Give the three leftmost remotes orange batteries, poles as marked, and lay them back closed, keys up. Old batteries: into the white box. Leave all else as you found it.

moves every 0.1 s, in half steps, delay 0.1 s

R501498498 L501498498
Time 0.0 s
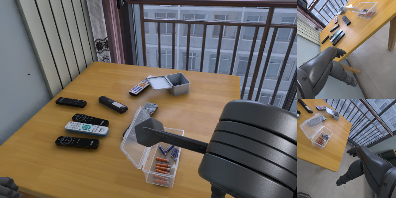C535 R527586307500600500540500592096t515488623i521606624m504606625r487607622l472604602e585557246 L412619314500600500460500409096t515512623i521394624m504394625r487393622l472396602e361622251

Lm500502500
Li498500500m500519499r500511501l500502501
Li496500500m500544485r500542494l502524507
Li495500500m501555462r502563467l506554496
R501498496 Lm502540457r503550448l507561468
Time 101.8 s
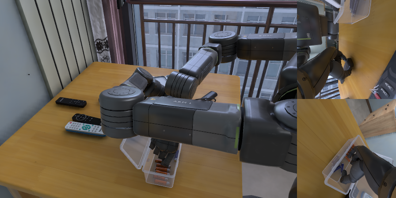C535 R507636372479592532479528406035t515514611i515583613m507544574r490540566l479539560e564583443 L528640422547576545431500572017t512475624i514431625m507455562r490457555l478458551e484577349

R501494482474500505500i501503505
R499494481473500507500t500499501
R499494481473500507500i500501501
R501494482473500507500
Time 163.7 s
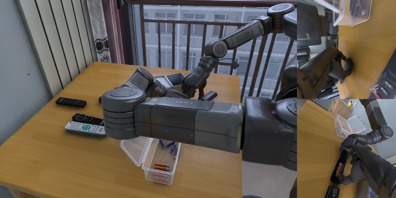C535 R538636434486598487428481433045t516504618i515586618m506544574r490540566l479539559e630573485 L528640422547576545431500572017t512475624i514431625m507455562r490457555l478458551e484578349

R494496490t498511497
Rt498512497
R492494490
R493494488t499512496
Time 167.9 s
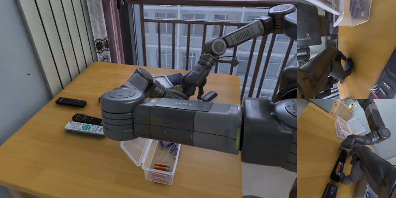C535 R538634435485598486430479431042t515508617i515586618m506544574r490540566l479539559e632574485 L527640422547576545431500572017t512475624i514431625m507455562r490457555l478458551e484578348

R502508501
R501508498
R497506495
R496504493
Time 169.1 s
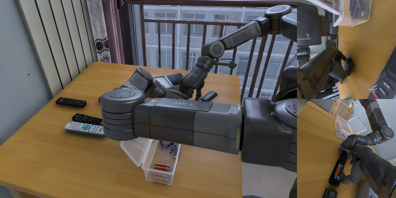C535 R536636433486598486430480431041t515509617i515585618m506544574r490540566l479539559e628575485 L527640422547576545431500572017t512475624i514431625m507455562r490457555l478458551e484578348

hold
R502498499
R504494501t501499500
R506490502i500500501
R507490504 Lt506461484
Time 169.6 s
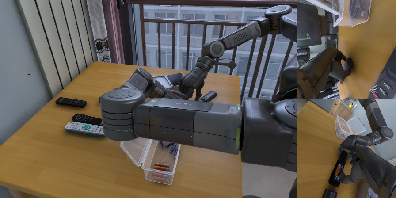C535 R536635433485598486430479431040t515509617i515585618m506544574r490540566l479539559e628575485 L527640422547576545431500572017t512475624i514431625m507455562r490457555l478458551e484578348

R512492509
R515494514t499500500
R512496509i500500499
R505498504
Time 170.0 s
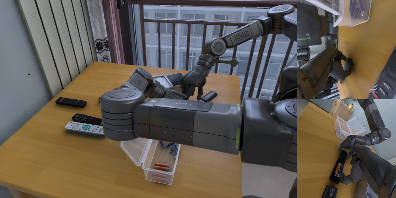C535 R538634435485598486430479432041t515508617i515585619m506544574r490540566l479539559e632575485 L527640422547576545431500572017t512475624i514431625m507455562r490457555l478458551e484578348

hold
hold
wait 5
R502500501500498500500
R502502501
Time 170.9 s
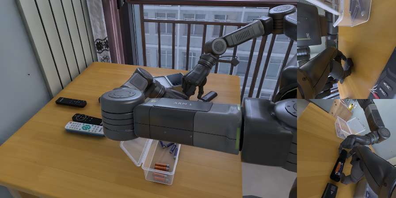C535 R539634435485598486430479432041t515508617i515585618m506544574r490540566l479539559e632575485 L527640422547576545431500572017t512475624i514431625m507455562r490457555l478458551e484578348

R502506501
R500508500
R501510498
R501508498
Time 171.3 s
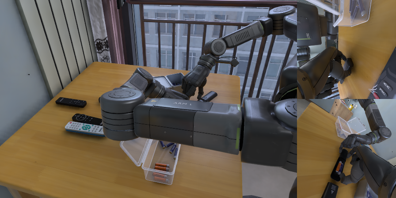C535 R539635436485598485431479431041t515508617i515585618m506544574r490540566l479539559e632576485 L527640422547576545431500572017t512475624i514431625m507455562r490457555l478458551e484578348

R501506498
R497504495t501500500e492496500
R496504493
R496502493
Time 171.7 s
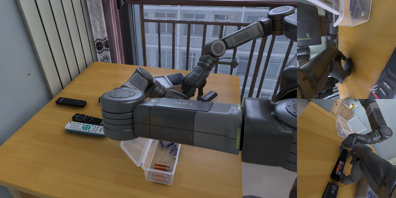C535 R538636436486598486431480431042t514508617i515585618m506544574r490540566l479539559e631575485 L527640422547576545431500572017t512475624i514431625m507455562r490457555l478458551e484578348

R496504493
R494504490t501503500
R492504490
R493502488t501504500
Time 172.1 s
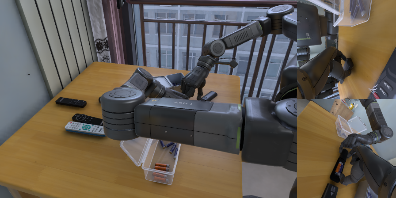C535 R538636435486598486431480431044t515505618i515585618m506544574r490540566l479539559e630574485 L527640422547576545431500572017t512475624i514431625m507455562r490457555l478458551e484578348

R493502488t501505499
R493502488t501506499
Rt501507498
R494502490t500509498
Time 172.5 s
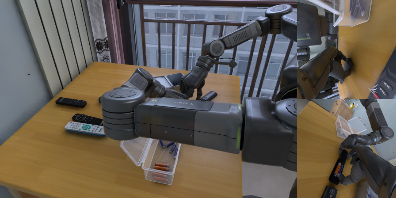C535 R537635434486598487431481431046t515504618i515585618m506544574r490540566l479539559e628574485 L527640422547576545431500572017t512475624i514431625m507455562r490457555l478458551e484578348

Rt500510498
hold
Rt500501500
R502498499t500499501
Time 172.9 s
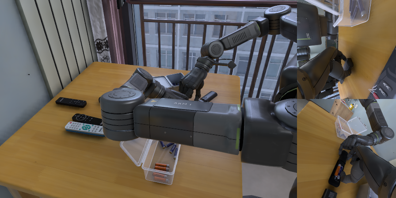C535 R536636433486598485431479431036t515513616i515585618m506544574r490540566l479539559e628575485 L527640422547576545431500572017t512475624i514431625m507455562r490457555l478458551e484578348

R504494501t500498501
R504490501t500497501i500501501
R505488504t500497501
R507490506t500497500
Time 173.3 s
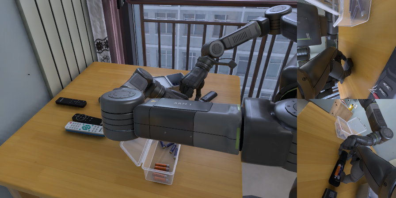C535 R536635433485598485431479431038t515511617i515585618m506544574r490540566l479539559e628575485 L527640422547576545431500572017t512475624i514431625m507455562r490457555l478458551e484578348

R510494509
R510498509i500500499
R512498509
R511498507
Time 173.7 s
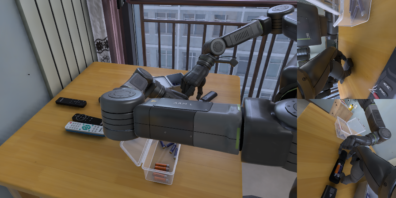C535 R538634435485598485431479431041t515509617i515586619m506544574r490540566l479539559e631574485 L527640422547576545431500572017t512475624i514431625m507455562r490457555l478458551e484578348

hold
R502498501
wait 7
R501500498
R501504498
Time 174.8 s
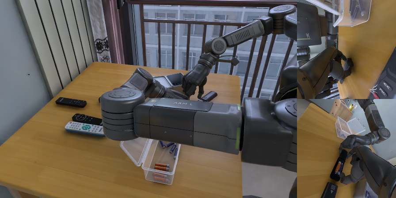C535 R539634436485598485431479431041t515508617i515586618m506544574r490540566l479539559e632575485 L527640422547576545431500572017t512475624i514431625m507455562r490457555l478458551e484578348

R502506499500502500500
R502508501
R502508501
R500508500
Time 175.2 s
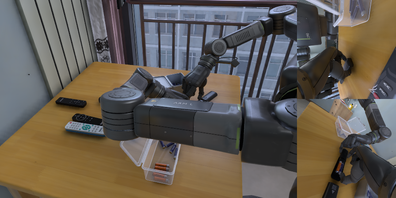C535 R539635436485598486430479431041t515509617i515586618m506544574r490540566l479539559e632575485 L527640422547576545431500572017t512475624i514431625m507455562r490457555l478458551e484578348

R499506498
R497504495
R496502493t500499501
R494502492
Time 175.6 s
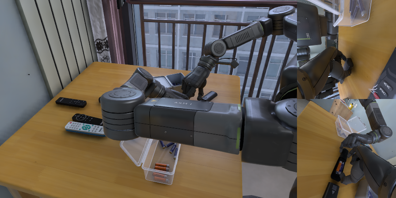C535 R539636435485598486430480431042t515508617i515586618m506544574r490540566l479539559e632575485 L527640422547576545431500572017t512475624i514431625m507455562r490457555l478458551e484578348

R494504492
R494504492t500502500
R494504490
R493504488t499504499e490498499
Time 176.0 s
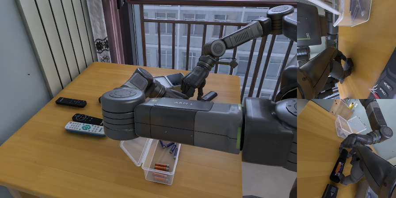C535 R538636435486598487430480431045t516505618i515586618m506544574r490540566l479539559e630575485 L527640422547576545431500572017t512475624i514431625m507455562r490457555l478458551e484578348

R491502487t499505499
R491502487t499506499
Rt499507499
Rt499509498
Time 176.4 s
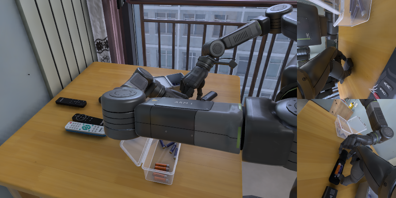C535 R537635434486598487430481431047t515503618i515586618m506544574r490540566l479539559e628574485 L527640422547576545431500572017t512475624i514431625m507455562r490457555l478458551e484578348

Rt499510498
Rt499511498
Rt499512497
Rt499513497
R494500490
R499496496t500501500
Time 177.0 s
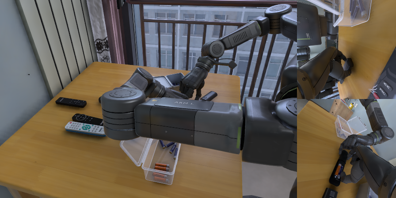C535 R536636433486598486430480431035t514514616i515586618m506544574r490540566l479539559e628574485 L527640422547576545431500572017t512475624i514431625m507455562r490457555l478458551e484578348

R501492498t500494501
Rt501493502
R500494500
R501494498i501501501
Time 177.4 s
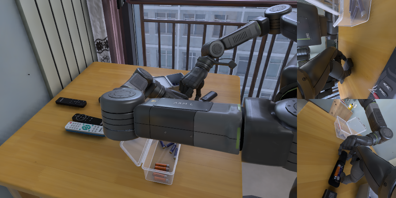C535 R536635433485598485430479432040t515509617i515585618m506544574r490540566l479539559e628574485 L527640422547576545431500572017t512475624i514431625m507455562r490457555l478458551e484578348

R502492499
R502494499
R502494501
R500494500
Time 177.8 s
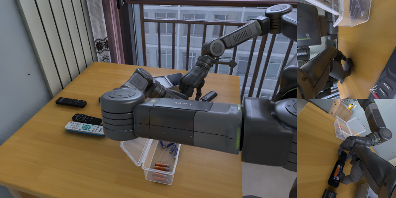C535 R536634433485598485430479432041t515508618i515585619m506544574r490540566l479539559e628574485 L527640422547576545431500572017t512475624i514431625m507455562r490457555l478458551e484578348

R500494500
R501494498i500500499
hold
R504496501i500501499
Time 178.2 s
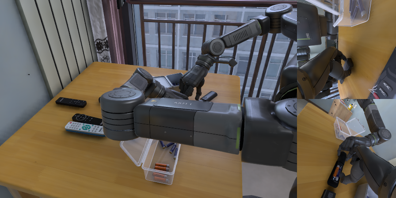C535 R536633433485598485430479432041t515508618i515585618m506544574r490540566l479539559e628573485 L527640422547576545431500572017t512475624i514431625m507455562r490457555l478458551e484578348

R511496507
R515498512
R519502515
R517502515
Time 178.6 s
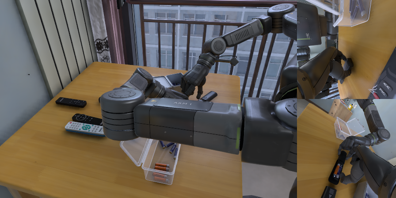C535 R538633435485598486430479431041t515508618i515586618m506544574r490540566l479539559e631573485 L527640422547576545431500572017t512475624i514431625m507455562r490457555l478458551e484578348

R516500517
R513494512
R509486507
R502484501
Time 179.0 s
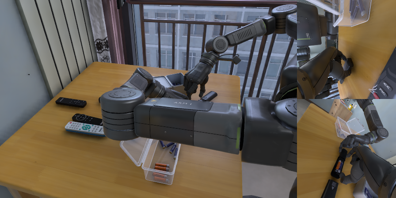C535 R541633437485598485430479432041t515508618i515586618m506544574r490540566l479539559e635574485 L527640422547576545431500572017t512475624i514431625m507455562r490457555l478458551e484578348

hold
hold
hold
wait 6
R496508491500502500500
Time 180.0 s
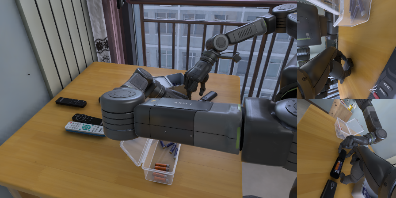C535 R541631437485598486430479432041t515508618i515586618m506544574r490540566l479539559e635574485 L527640422547576545431500572017t512475624i514431625m507455562r490457555l478458551e484578348

R490516483500504500500e481498501
R492514485e483494502
Re494498500
hold
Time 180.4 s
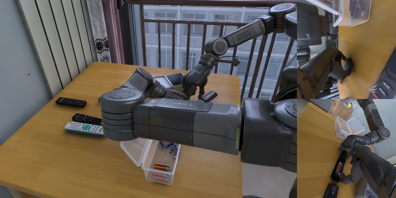C535 R539634435485598486429479433041t515508618i515586618m506544574r490540566l479539559e632573486 L527640422547576545431500572017t512475624i514431625m507455562r490457555l478458551e484578348

hold
hold
R502502499
R503506497
R503508497
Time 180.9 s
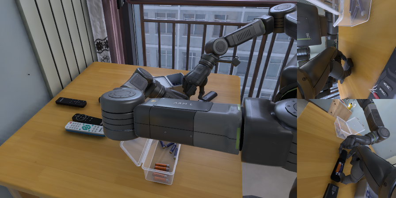C535 R539634435485598486429479433041t515508618i515586618m506544574r490540566l479539559e633573485 L527640422547576545431500572017t512475624i514431625m507455562r490457555l478458551e484578348

R503508497
R502508499
R501510498
R499508498
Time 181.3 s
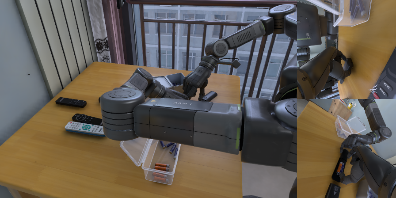C535 R540636435485598486429479433041t515508617i515586618m506544574r490540566l479539559e633574485 L527640422547576545431500572017t512475624i514431625m507455562r490457555l478458551e484578348

R495506495
R496506493
R494506492
R496504493t501499500
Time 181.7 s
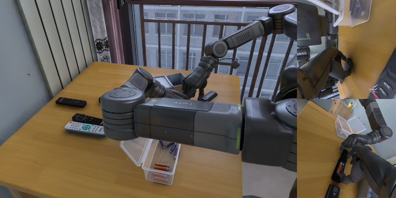C535 R539636434485598486429480433041t515509617i515586618m506544574r490540566l479539559e631574485 L527640422547576545431500572017t512475624i514431625m507455562r490457555l478458551e484578348

R496504493
R494502490
R494502490t501499501
hold
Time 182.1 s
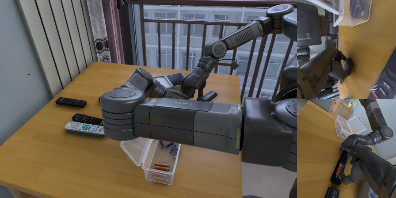C535 R537636433485598486429480433041t515508617i515586618m506544574r490540566l479539559e629574485 L527640422547576545431500572017t512475624i514431625m507455562r490457555l478458551e484578348

Ri500500501
hold
hold
R502500499i500501500
R504496499
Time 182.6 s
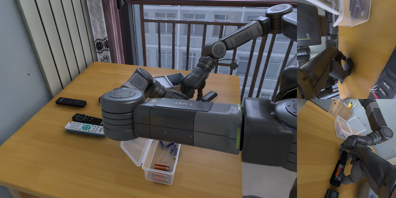C535 R537635433485598486429480433042t515508618i515585619m506544574r490540566l479539559e629574485 L527640422547576545431500572017t512475624i514431625m507455562r490457555l478458551e484578348

R504494501
R505492504
R512492509
R517492513
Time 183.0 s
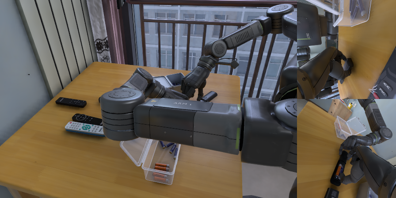C535 R538635433485598486429480433042t516508618i515586619m506544574r490540566l479539559e630574485 L527640422547576545431500572017t512475624i514431625m507455562r490457555l478458551e484578348

R514496510t499501500
hold
hold
hold
hold
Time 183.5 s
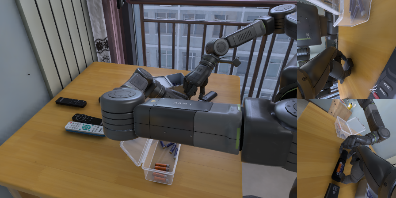C535 R540634435485598486429479433041t515509618i515586619m506544574r490540566l479539559e633574485 L527640422547576545431500572017t512475624i514431625m507455562r490457555l478458551e484578348

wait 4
R500500500500498500500
R498502499500496500500
R498506499
R500508500
R500508500e498496501
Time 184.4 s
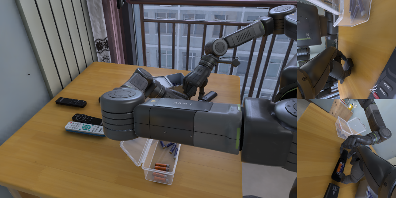C535 R539635435486598485430479432041t515509618i515586619m506544574r490540566l479539559e632575485 L527640422547576545431500572017t512475624i514431625m507455562r490457555l478458551e484578348

R500508500t500499499e496498501
R499508498
R498506493t500499500
R496504493
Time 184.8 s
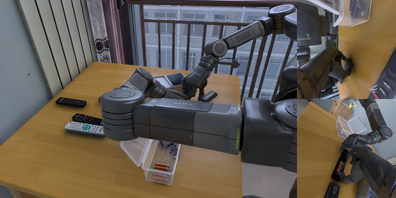C535 R539636435485598486430480432041t515508617i515586619m506544574r490540566l479539559e632574485 L527640422547576545431500572017t512475624i514431625m507455562r490457555l478458551e484578348

R494504490
R494504492
R494504490
R494502492
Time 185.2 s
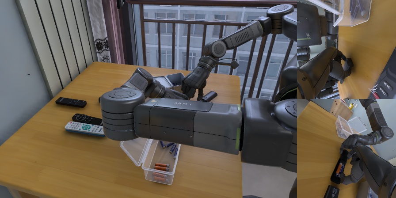C535 R538636434486598486430480431042t515508617i515586619m506544574r490540566l479539559e630574485 L527640422547576545431500572017t512475624i514431625m507455562r490457555l478458551e484578348

R496502491
R498502493t501500501
hold
hold
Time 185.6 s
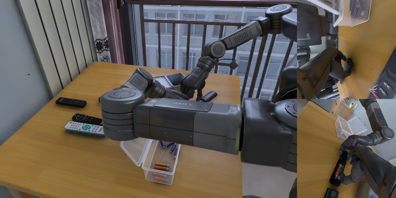C535 R537636433486598486430480431041t515508617i515585619m506544574r490540566l479539559e629574485 L527640422547576545431500572017t512475624i514431625m507455562r490457555l478458551e484578348

Rt501500500
Ri500501499
R502502499
R502498499t501500500
R504494499
